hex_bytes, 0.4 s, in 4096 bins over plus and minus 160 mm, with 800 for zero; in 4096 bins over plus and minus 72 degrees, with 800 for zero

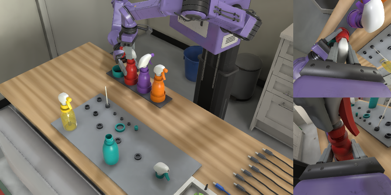R -71 869 1165, 42 37 -83, -89 0 -45, 55. L -74 778 1169, -1 100 -1, -27 -2 -96, 29. Base. Camera 945, 0 67 74, 100 0 0

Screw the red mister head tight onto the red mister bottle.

8008008008008008007128057F581A80D7E9C6AFFF800800800
